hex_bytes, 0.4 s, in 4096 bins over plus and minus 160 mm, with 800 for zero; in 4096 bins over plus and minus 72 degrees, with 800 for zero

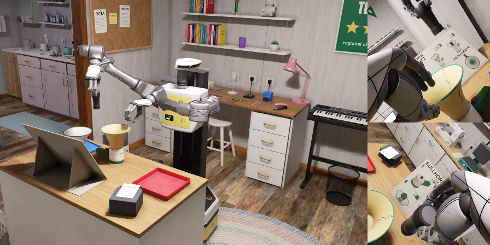R -463 489 1825, 0 100 0, -8 0 -100, 34, tips 15 26 134, 25 77 135, 5 75 135, -11 46 60. L -281 648 1869, -37 87 -34, 64 50 58, 33, tips 15 -26 134, 25 -75 135, 6 -75 135, -11 -76 131. Base. Camera 881, 1 33 94, 100 -3 0

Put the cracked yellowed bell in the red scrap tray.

801805800800800800D108008008008008008008008008008008008008097F5AAC800800800AF5800800800800800800800800800800800800800800800
